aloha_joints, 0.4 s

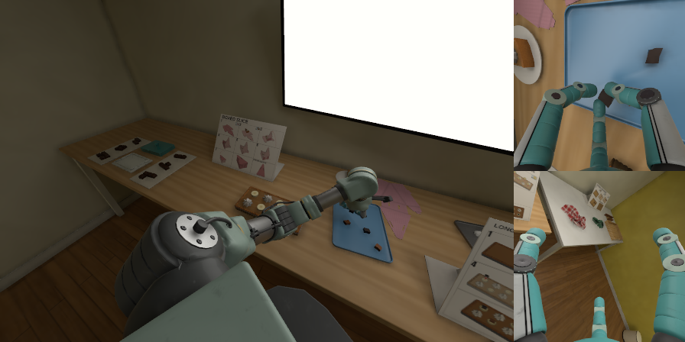R joints 141 -11 51 139 44 132 87, 259 -471 580, 84 -45 -29, -32 -86 39, 142, tips 0 -82 147, 71 41 147, -71 41 147. L joints 45 16 -24 83 55 -114 126, 669 238 67, 48 7 -87, -30 -92 -24, 15, tips 0 17 146, 11 -6 145, -15 -9 146. Torso joints 352. Base. Head 56 37. Camera 74 71 620, 44 66 -61, 83 -56 0
[0.786, 0.285, -0.411, 1.445, 0.954, -1.991, 2.194, 0.11, 0.000, 0.017, 0.146, 0.011, -0.006, 0.145, -0.015, -0.009, 0.146, 2.465, -0.188, 0.889, 2.424, 0.763, 2.306, 1.524, 1.00, 0.000, -0.082, 0.147, 0.071, 0.041, 0.147, -0.071, 0.041, 0.147, 0.352, 0.000, 0.000, 0.000, 0.981, 0.653]

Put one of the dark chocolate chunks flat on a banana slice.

[0.620, 0.566, -0.269, 1.733, 1.315, -2.063, 1.989, 0.00, 0.000, 0.012, 0.144, 0.009, -0.005, 0.144, -0.010, -0.005, 0.143, 2.463, -0.187, 0.890, 2.425, 0.764, 2.306, 1.523, 1.00, 0.000, -0.082, 0.147, 0.071, 0.041, 0.147, -0.071, 0.041, 0.147, 0.352, 0.000, 0.000, 0.000, 0.980, 0.652]
